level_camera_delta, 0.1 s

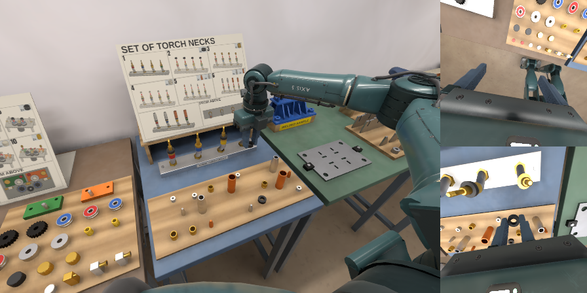R 97 400 483, 0 100 -1, 88 1 47, 23. L -448 247 28, 0 100 0, 91 0 41, 110. Base. Head -24 41. Camera 1313, 0 65 76, 100 0 0

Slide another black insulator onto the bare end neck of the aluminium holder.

R499461535501507499490 L500500500 B500500500
